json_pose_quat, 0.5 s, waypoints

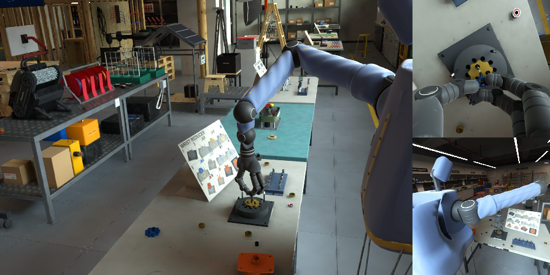R 593 -285 96, -5 0 -100, -86 51 4, 2, tips 0 -15 160, 15 16 161, -15 3 158. Base. Camera 282 1134 871, 31 -89 -33, -95 -31 -5
{"arm": {"position": [0.593, -0.285, 0.096], "rotation": [0.023, 0.492, -0.870, -0.013], "gripper": 0.002, "thumb": [0.000, -0.015, 0.160], "index": [0.015, 0.016, 0.161], "middle": [-0.015, 0.003, 0.158]}, "base": [0.000, 0.000, 0.000]}

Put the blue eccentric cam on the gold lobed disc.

{"arm": {"position": [0.592, -0.285, 0.090], "gripper": 0.000, "thumb": [0.000, -0.010, 0.157], "index": [0.015, 0.005, 0.155], "middle": [-0.015, 0.003, 0.159]}}
